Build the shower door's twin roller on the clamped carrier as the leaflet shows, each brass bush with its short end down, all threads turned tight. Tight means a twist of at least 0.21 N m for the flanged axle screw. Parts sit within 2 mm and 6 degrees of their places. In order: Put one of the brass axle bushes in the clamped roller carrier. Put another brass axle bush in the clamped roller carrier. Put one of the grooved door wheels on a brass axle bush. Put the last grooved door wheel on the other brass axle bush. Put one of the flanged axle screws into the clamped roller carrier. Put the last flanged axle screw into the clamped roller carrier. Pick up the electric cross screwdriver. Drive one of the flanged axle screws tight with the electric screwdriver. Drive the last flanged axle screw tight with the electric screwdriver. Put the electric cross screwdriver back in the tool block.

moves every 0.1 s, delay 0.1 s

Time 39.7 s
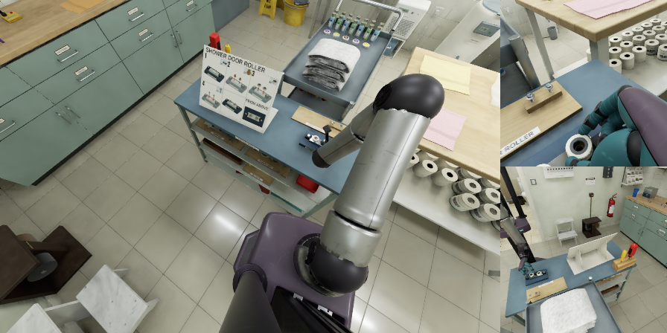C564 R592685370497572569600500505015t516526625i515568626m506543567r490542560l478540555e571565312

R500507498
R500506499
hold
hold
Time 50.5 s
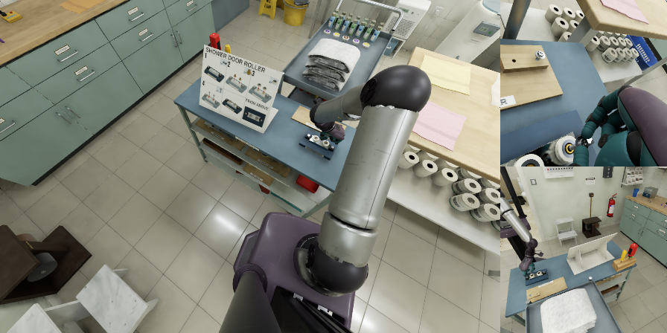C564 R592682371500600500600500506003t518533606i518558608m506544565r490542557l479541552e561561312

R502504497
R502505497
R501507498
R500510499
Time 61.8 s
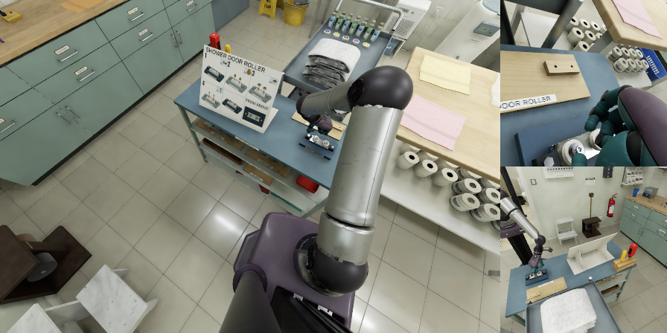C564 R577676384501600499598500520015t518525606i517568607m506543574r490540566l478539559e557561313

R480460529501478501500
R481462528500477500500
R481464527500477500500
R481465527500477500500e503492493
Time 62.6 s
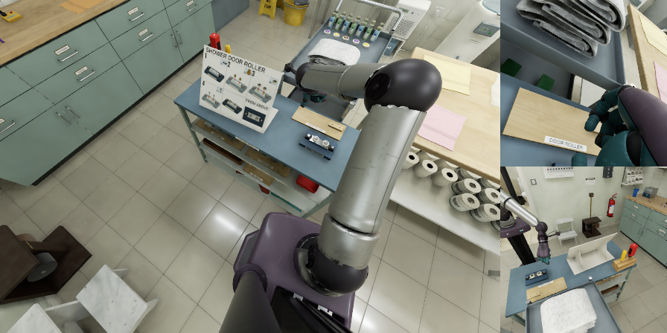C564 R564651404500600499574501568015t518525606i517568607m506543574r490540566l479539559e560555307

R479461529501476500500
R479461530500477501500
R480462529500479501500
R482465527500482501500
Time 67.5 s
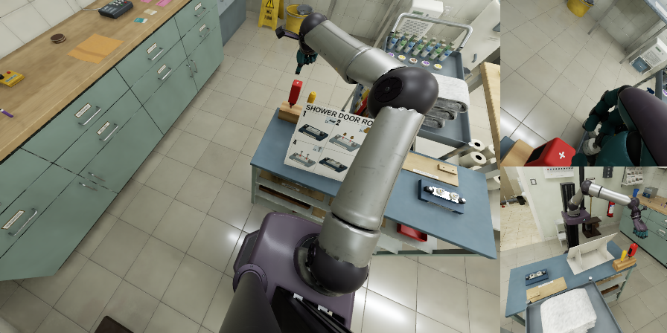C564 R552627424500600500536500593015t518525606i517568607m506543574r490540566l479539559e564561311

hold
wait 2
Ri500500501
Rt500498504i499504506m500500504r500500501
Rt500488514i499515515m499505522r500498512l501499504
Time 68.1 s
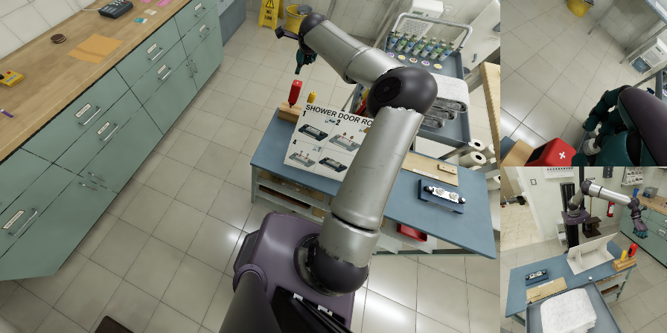C564 R552628424500600500536500593016t518525607i517569609m506543575r490540566l479539559e564561311

Rt500478518i501528516m498527543r498512541l501501527
Rt499469513i503531509m497552545r497539553l497525547
Rt498474504i505520502m498552528r496564540l492560539
Rt498484499m500538508r499548517l492562516
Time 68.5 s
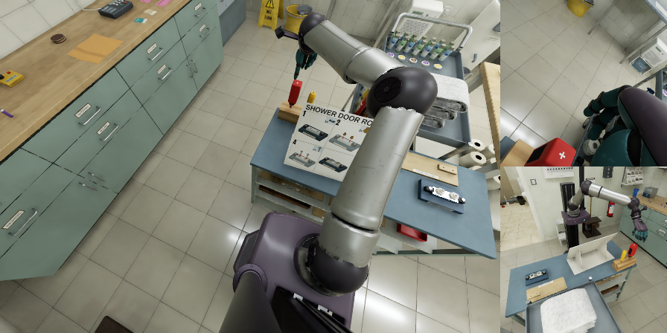C564 R552628424500600500536500593087t517494625i519604625m503588625r487575622l476562607e564561311

Ri502502500m501518500r501526501l497537498
Rr501513498l500512495
Rt499507501i500495501m500494500r500500498l501496502
R502504499t499513501i500488501m500489500r500492499l500490504
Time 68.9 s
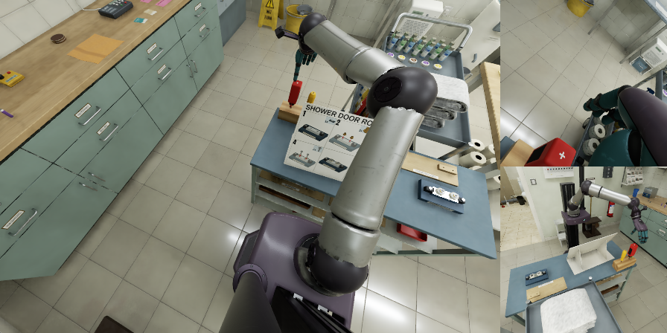C564 R552628424500600500536500593096t516490623i521603625m504604626r488603622l473598606e564561311

R503509499500501500500t499515501m500489500l500488504
R504518499t500512500i500493499m500489500r500489500
R505525499500502500500t500510500i500493499m500488500r500489500
R504537499500503500500t500506500i500492500m500495500r500496500l500499500
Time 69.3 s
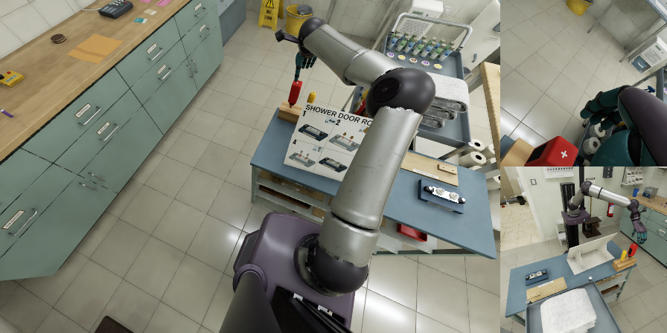C564 R553633424500600500537500593068t515506624i521590626m504588626r488588622l473586610e565563312

R503548499500504500500t500504500i500496500m500495500r500496500
R500552499500504500500t500499500i500501500m500499500
R500550498t500504500i500499500m500498500
R500542498t500501500i500497500
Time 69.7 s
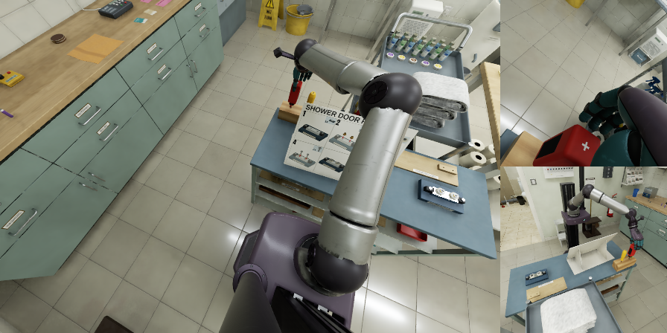C564 R554650424500600499541500591061t515509624i521586626m504585626r488585622l473586609e564568316

R500535498t500504500i500498500m500499500e494512508
R501526499t500499500i500499500e494510507
R500520498e496508506
R501511498
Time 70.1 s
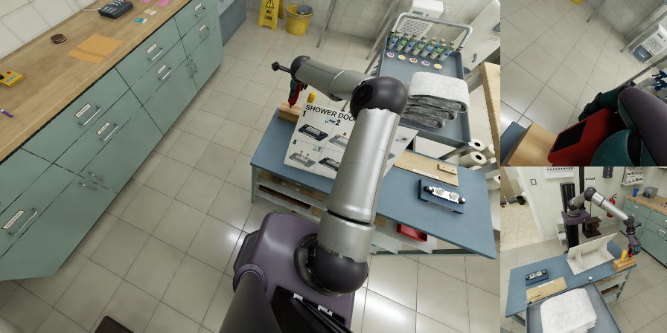C564 R554660424500600500542500591058t515511624i521584626m504584626r488584622l473586609e563572318

hold
hold
hold
Rt500505500i500496500m500495500r500495500l500496500
hold
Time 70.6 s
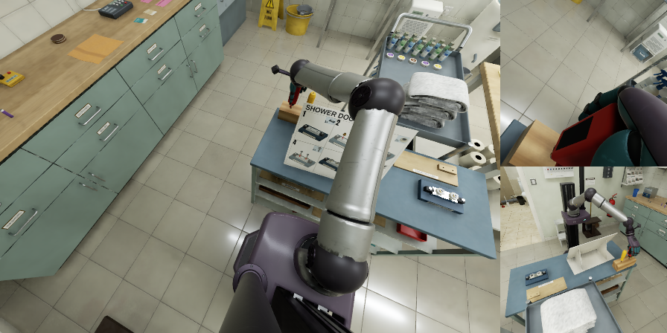C564 R554662424500600500542500591057t515511624i521583626m504583626r488583622l473585610e563572319

Ri500496500m500495500r500495500l500496500
Rt500504500i500495500m500494500r500495500l500497500
Rt500504500i500495500m500494500r500495500l500497500
Rt500504500i500495500m500494500r500495500l500496500
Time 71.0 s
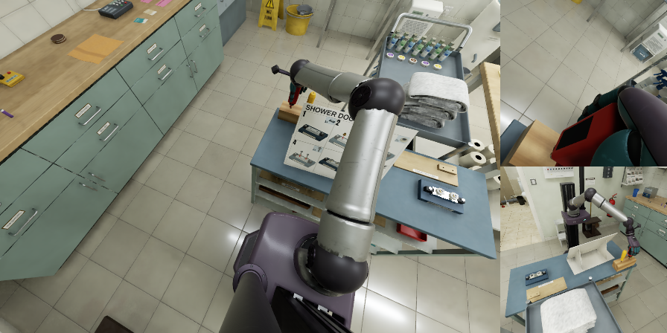C564 R554662424500600500542500591045t515517624i521577626m504576626r488577622l473580610e563572319

Rt500498500i500494500m500499500r500494500
Rt500501500i500498500m500498499r500494500l500493500
Rt501512498i500494498m500495498
Rt502524495i500489498m500493498r500497499l500495500
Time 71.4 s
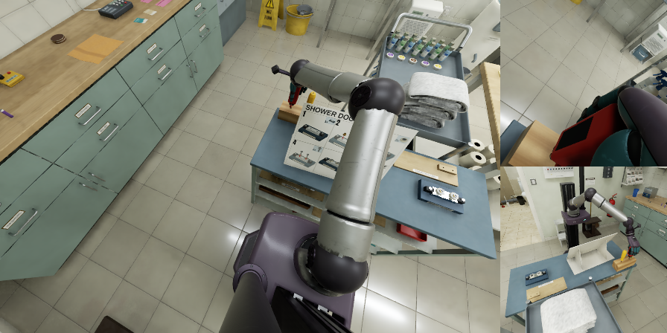C564 R554662424500600500542500591041t515519624i521575626m504575626r488571622l472573610e563572319

R500498498t502529492i500484496m500490497r500495498
R500493499t501521495i500486497m500491498
R500486499t501522494i499484496m500489497l500498500
R500474499t501524493i499483496
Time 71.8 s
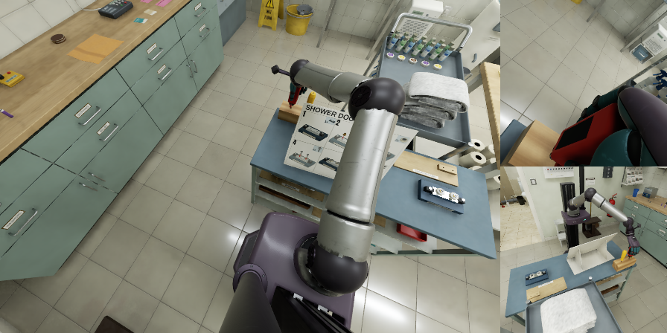C564 R554661424500600500542500591037t516522624i521574625m504574625r487570621l472571610e563572318

R500464498t501527492i499482496m501489497
R500450498500501500500
R501440498
R503432498500503500500m500489497
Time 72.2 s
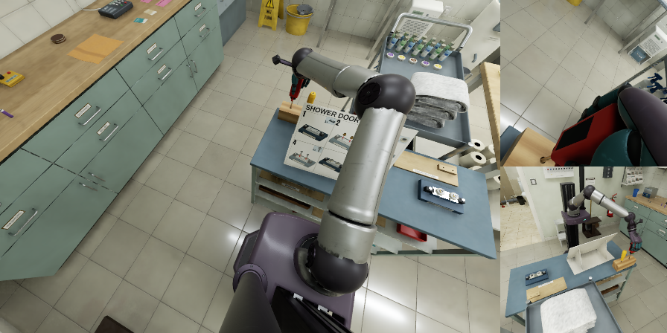C564 R553647424500600500542500591036t515522624i520573625m504573625r487570621l472569610e564566315

R506431496500505501500
R511431494500507501500e495481487
R517433491500508500500
R527438487500509500500
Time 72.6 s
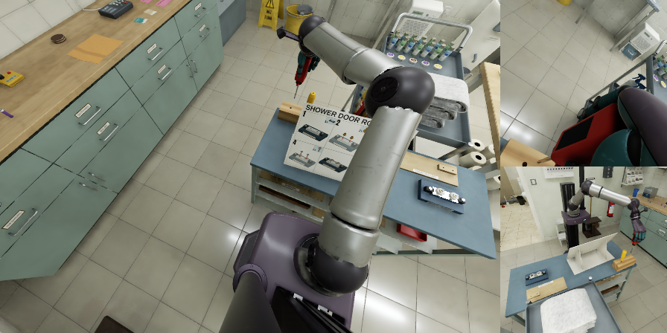C564 R556623422500600500549500587036t515522624i520573625m504573626r487570621l472569610e563559310

R537446483500509500500
R549459478500510500500
R556471475500510500500
R560482472500510500500
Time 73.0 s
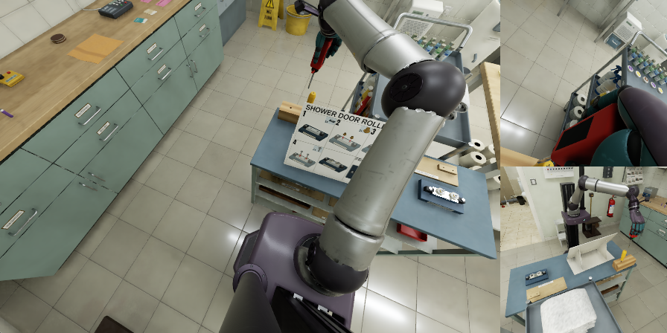C564 R571608416500600500558500581036t515522624i520573625m504573626r487570621l472569610e567553303

R562489471500510500500
R563492471500511500500e517489478
R564492471500512500500e515491480
R563493471499512500500e514493482
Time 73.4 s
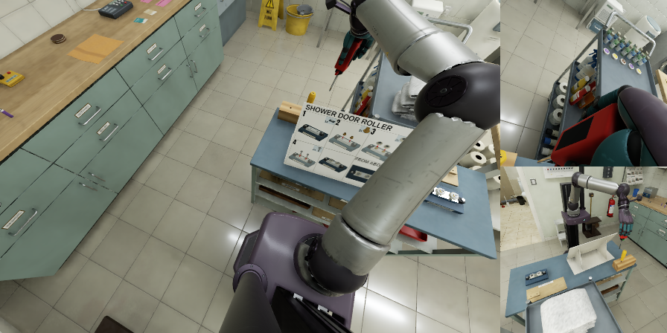C564 R591605406500600500568500573036t515522624i520573625m504573626r487570621l472569610e573548294

R563494470500512499500
R562496469500512499500
R561496467500512499500
R560498466500512500500
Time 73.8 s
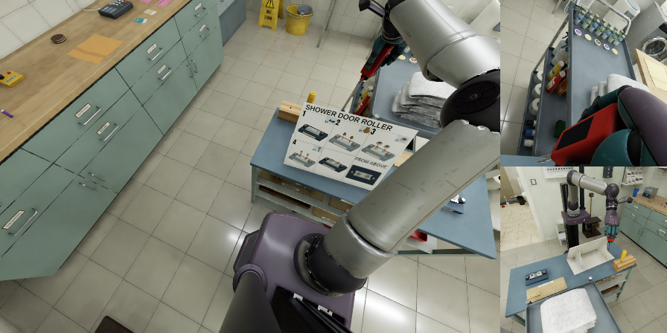C564 R612604395500600500578500563036t515522624i520573625m504573626r487570621l472569610e578546287

R560500464500512500500
R559502462500513500500t500527492i500483496
R557503460500513500500e510497485
R555506459500513500500
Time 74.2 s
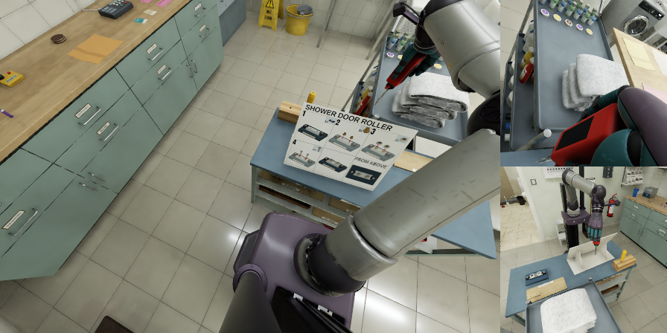C564 R632605382500600500586500550036t515522624i521573625m504573626r487570621l472569610e582545281

R554507458500512500500
R553509457500512500500
R552510455499512499500
R550512454500513499500
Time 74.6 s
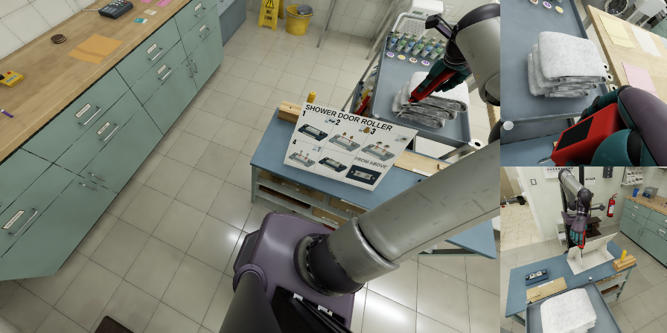C564 R650609367500600500593500537036t515522624i521573625m504573626r487570621l472569610e585544275

R549513453500512499500
R546515452500512500500e510501487
R545516451500512500500e510502488
R543518450500512500500e511503489
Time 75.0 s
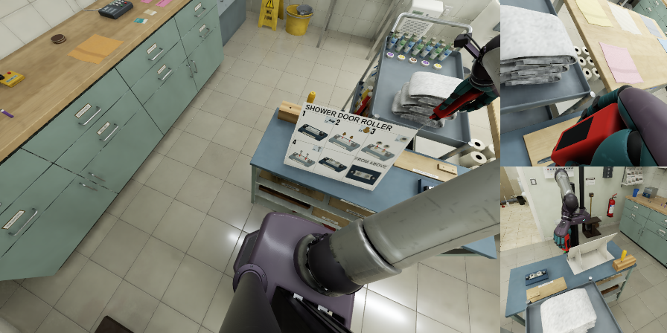C564 R666614351500600500597500523036t515522624i521573625m504573626r487570621l472569610e589545270

R542519450500511500500e512504488
R542520450500511500500
R542520449500510500500
R541520449500510500500
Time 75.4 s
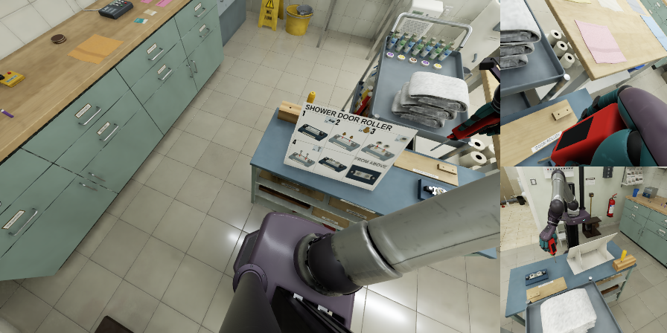C564 R680621334500600500599500511036t515522624i521573625m504573626r487570621l472569610e593546266

R541520449500510499500
R540522450500510499500
R539523452500509499500
R534527458500507500500e518515494
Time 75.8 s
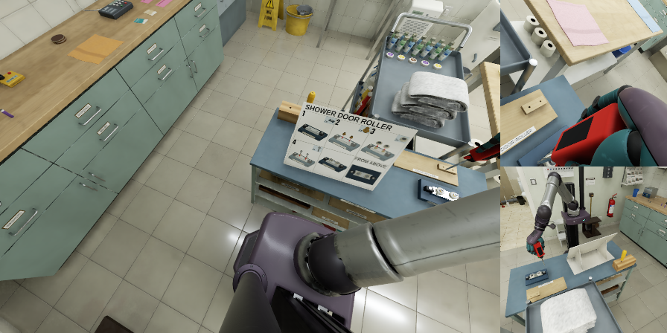C564 R694630316500600500600500499036t515522624i521573625m504573626r487570621l472569610e599550261

R528528464500506500500
R519528475500505500500
R512525483500504499500
R506521490500503499500
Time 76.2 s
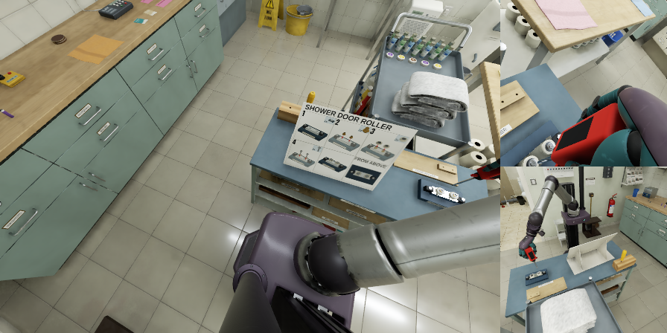C564 R701640306500600500600500493036t515522624i521573625m504573626r487570621l472569610e604555260

R503517494
R500510497
R499504499
hold
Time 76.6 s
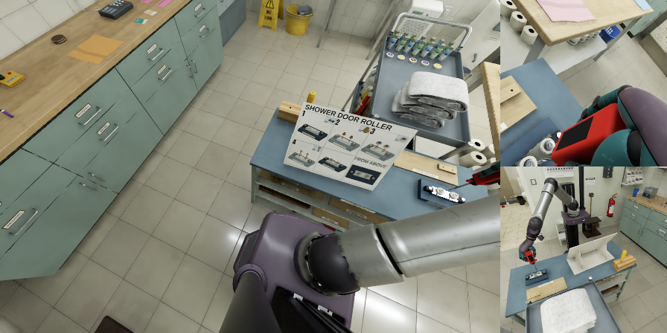C564 R703645304500600500600500491036t515522624i521573625m504573626r487570621l472569610e606557261

hold
hold
hold
R498497500
R497497500
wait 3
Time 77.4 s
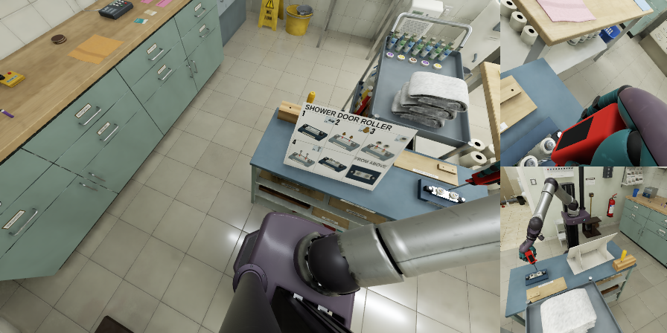C564 R702645305500600500600500491036t515522624i521573625m504573626r487570621l472569610e605557261

R499499500
R498501502500501500500
R497504504
R497508503
R498511502
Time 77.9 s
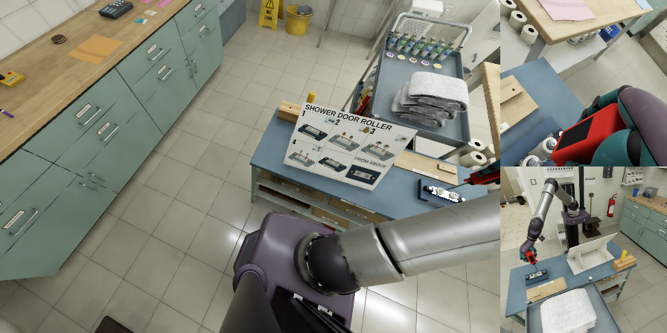C564 R702646306500600500600500490036t515522624i521573625m504573626r487570621l472569610e606557262

R499512500500501500500
R499512500
R499510499
R498511499
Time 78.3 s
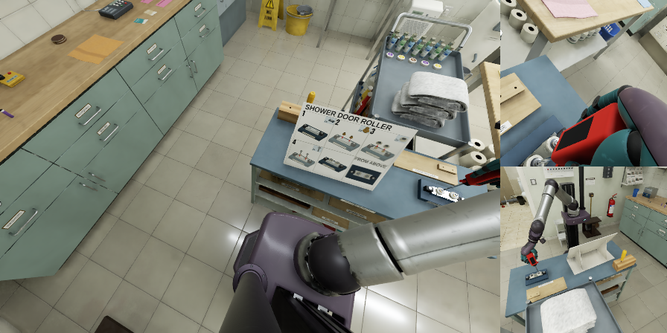C564 R702649306501600500599499490036t514522624i521573625m504573626r487570621l472569610e607559263

hold
R498509499500501501500
R498508498
hold
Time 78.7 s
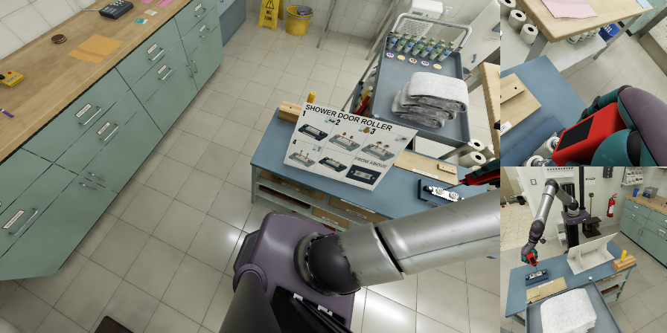C564 R703650306501600500599499489036t514522624i521573625m504573625r487570621l472569610e608559263

R498508498499501501500
hold
hold
R498507498500501500500
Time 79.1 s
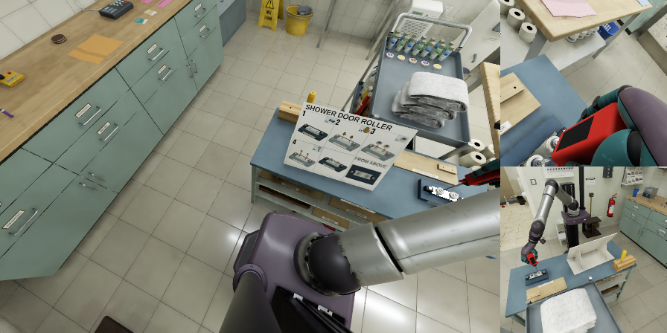C564 R703650306500600500599500488036t514522624i521573625m504573625r487570621l472569610e608559264

R498507498
hold
R498507499500501501500
hold
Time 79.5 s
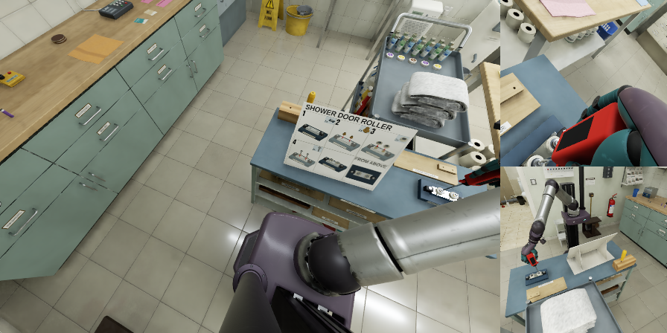C564 R703650306501600500599499488036t514522624i521573625m504573625r487570621l472569610e607559264

R498508499
R498508498499501501500
hold
R498507498500502501500r501497500
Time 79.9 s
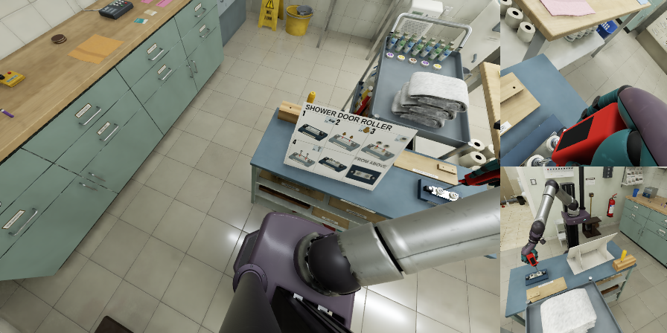C564 R703650306500600500599500487036t514522624i521573625m504573625r487570621l472569610e608560264

hold
R498508499
hold
R498507499499501500500
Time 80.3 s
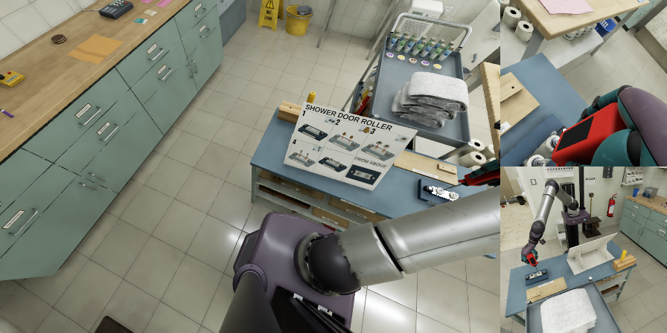C564 R703650306500600501599500486036t514522624i521573625m504573626r488571622l472569610e608560264

hold
R498507499
R498508498500501501500t502527492r501495499
hold
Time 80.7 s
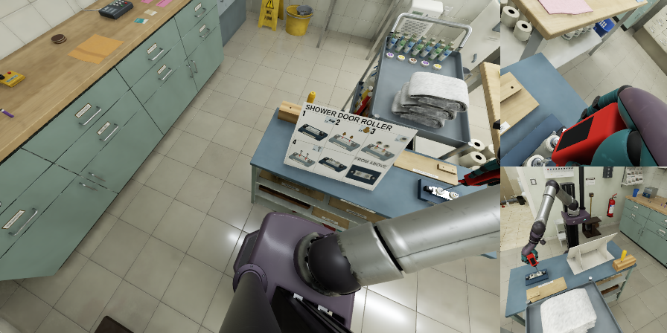C564 R703651306501600500599499485036t514522624i521573625m504573626r488570622l472569610e607560265

hold
hold
R498507499500501501500
hold
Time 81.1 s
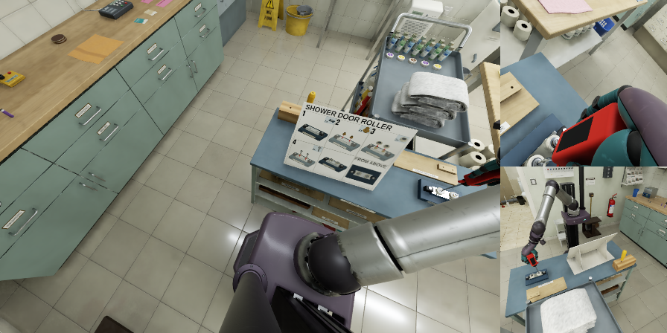C564 R703651306501600500599499485036t513522624i521573625m504574626r488571622l472569610e608560265

R498508498
R498508498499502501500t506527492
R500499499500500500500
hold
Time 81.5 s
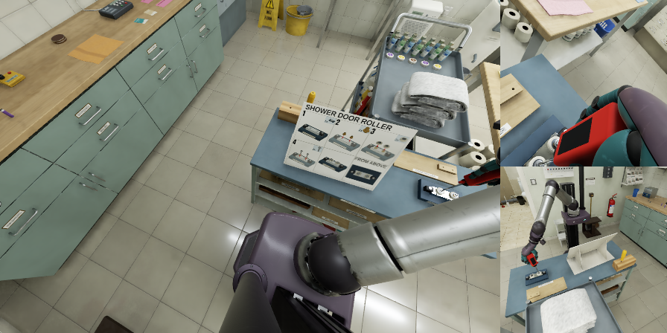C564 R703651307502600501599499485036t509522623i522572625m505575626r488572622l472569610e607560265

Rt511527492i498485496m499487496
R499499499
Rt512527492
hold
R498499498499497500500t513528492
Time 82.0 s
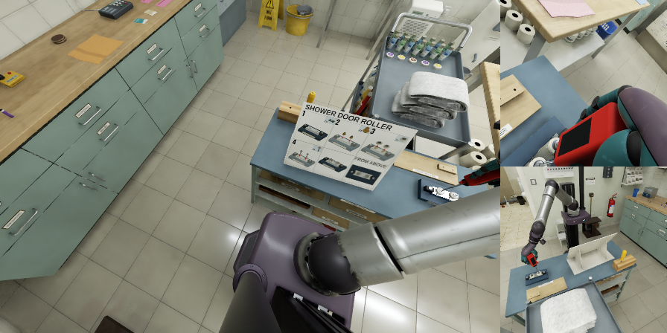C564 R703651307501600502599499487036t510522623i522572625m505575626r488572622l472569610e607559264

R498499498499490500500
R499499498499483500500t514528492
R499499499500480501500
R499499499500478500500
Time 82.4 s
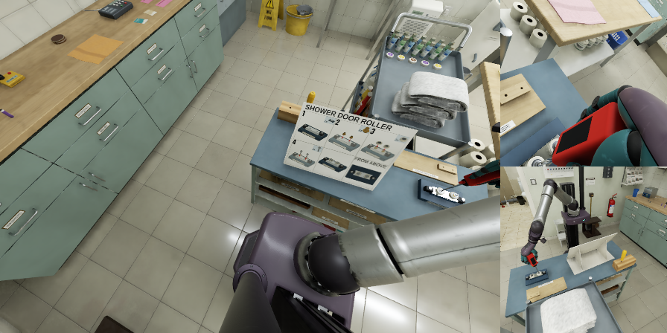C564 R703651306501600501600499504036t516521624i521572625m504573625r488569622l472569610e608559258

R499499500501477500500
R499497500501482499500t505528491i499483495m500490497
R499495500t501528491r500499500
R499491500501496500500
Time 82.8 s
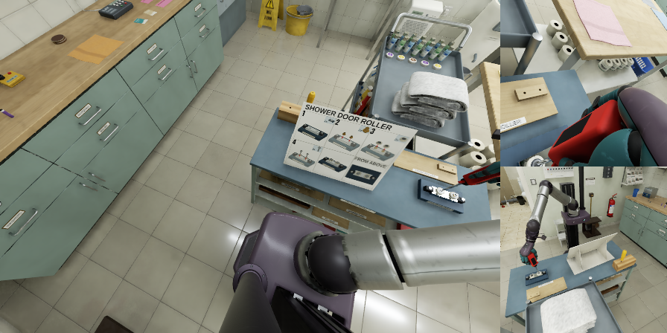C564 R702651306500600501597500526035t522522624i520573625m504571625r488566621l472569610e611561249

R499486500t498528492m501492498r500499500
R503483498500504499500
R507485493500512499500t497527492
R512488492500519499500e495497522
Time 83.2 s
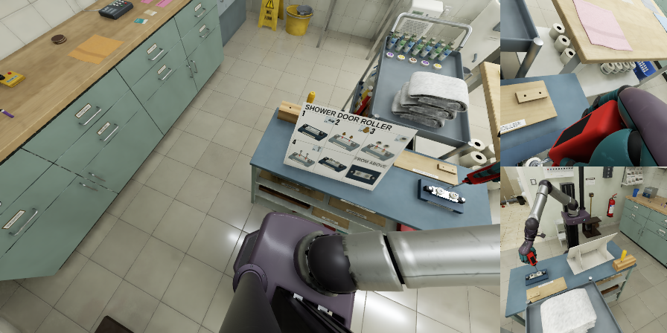C564 R703646306500600501598499522036t521522624i520574625m504572626r488566621l472569610e610560249

R514493491500522500500t496527492m500491497r500498500e497500525
R514495491500523499500e499504526
R514497490500523499500e501507524
R514498489500522499500
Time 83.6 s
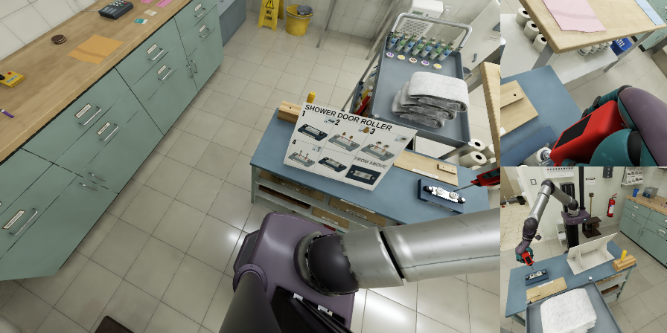C564 R709645302501600501600499496036t518522624i520573625m504572626r487567622l472569610e609561257

R514498490500520500500
R511498492500514500500t497527492i500482496r501498499
hold
Rt496527492
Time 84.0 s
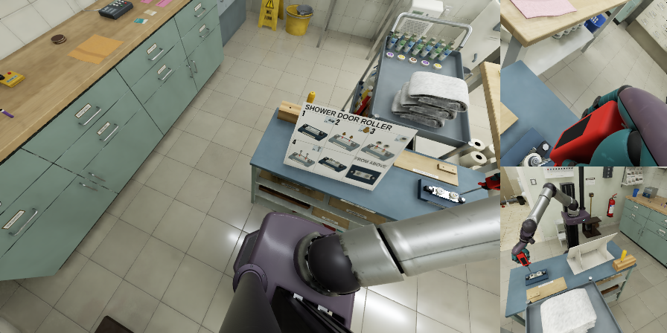C564 R713645300501600502597499477036t517522624i520573625m504572626r487568622l472569610e611564261

R499498499499501499500
hold
hold
R499498499500500500500
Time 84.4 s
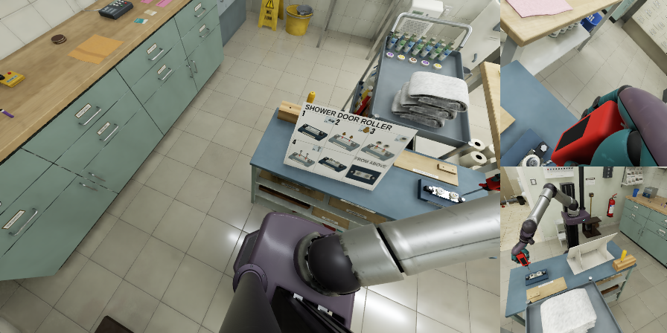C564 R713645300502600501597499476036t516522624i520573626m504573626r487568622l472569610e611564262

R500499502
R502502506
R503507508
R501511506500501500500
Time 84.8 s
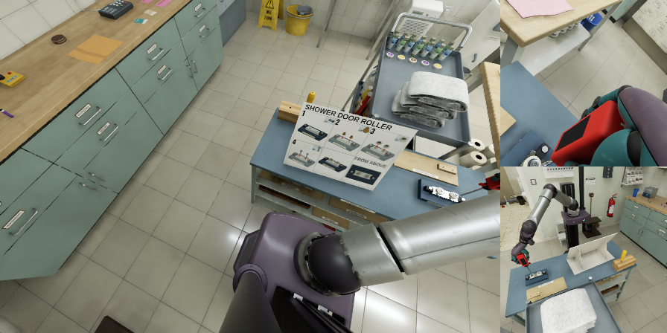C564 R714646301501600501597499476036t516522624i520573626m504573626r487568622l472569610e612566263

R500512502
R499511500t497528492i500483496m501490497
R498510499
R498510499
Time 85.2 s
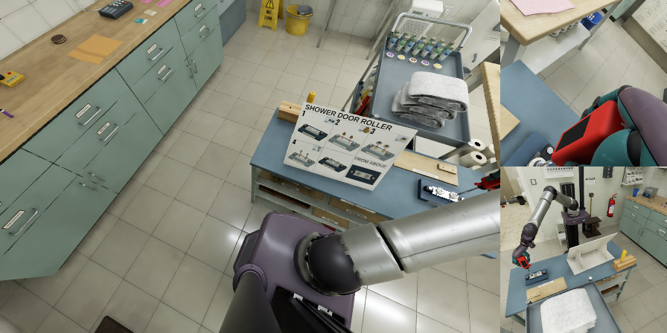C564 R715649302502600501597498475036t515521624i520572626m504572626r487568622l472569610e613568264

hold
R498509499500501501500
hold
hold
